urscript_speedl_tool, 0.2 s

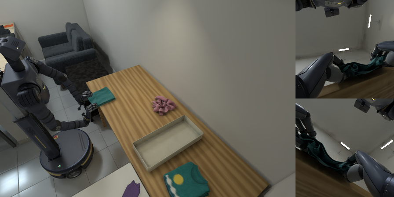R -489 1090 1042, 80 -31 51, -26 -95 -17, 2, tips 15 41 122, 19 59 125, 4 57 125, -13 52 121, -28 54 110. L -564 1085 1157, 96 -24 -15, 27 95 17, 3, tips 15 -35 125, 21 -54 126, 6 -53 127, -13 -47 122, -28 -49 109. Base. Camera 1896, 0 69 72, 100 0 0

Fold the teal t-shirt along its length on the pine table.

speedl(in_tool([0.001, 0.004, 0.002, 0.03, 0.02, 0.00]), a=5) # right
rq_move(255) # right
set_thumb([0.000, 0.000, 0.000]) # right
set_index([0.000, 0.000, 0.000]) # right
set_middle([0.001, -0.006, -0.002]) # right
set_ring([0.000, 0.000, 0.000]) # right
set_little([0.000, 0.000, 0.000]) # right
speedl(in_tool([-0.002, -0.001, 0.000, -0.02, 0.00, -0.02]), a=5) # left
rq_move(255) # left
set_thumb([0.000, 0.000, 0.000]) # left
set_index([0.000, 0.000, 0.000]) # left
set_middle([0.000, 0.000, 0.000]) # left
set_ring([0.000, 0.000, 0.000]) # left
set_little([0.000, 0.000, 0.000]) # left
set_base([0.000, 0.000, 0.00])
